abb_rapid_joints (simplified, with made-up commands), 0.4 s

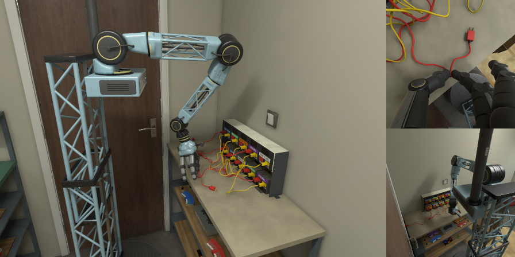R joints -1 85 19 127 35 -59 92, 438 99 65, 33 -19 -93, -48 -88 1, 0, tips 0 -13 177, 30 94 176, 0 11 179, -30 94 176. Torso joints 954. Base. Camera 285 -1076 737, 11 94 -34, 99 -11 2
MoveAbsJ [-1.4,85.5,19.1,126.7,35.3,-58.8,92.3], v10, fine, tool0;
g_MoveTo 0.0;
Set_thumb [0.0,-12.6,176.9];
Set_index [30.3,94.5,176.3];
Set_middle [0.0,10.7,179.2];
Set_ring [-30.3,94.5,176.3];
Set_torso [954.4];
Set_base [0.0,0.0,0.0];

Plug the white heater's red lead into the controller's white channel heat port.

MoveAbsJ [-2.4,87.5,19.6,124.9,35.7,-59.3,92.4], v50, fine, tool0;
Set_thumb [0.0,-0.2,171.5];
Set_index [30.3,94.5,176.4];
Set_middle [0.0,-7.5,171.5];
Set_ring [-30.3,94.5,176.2];
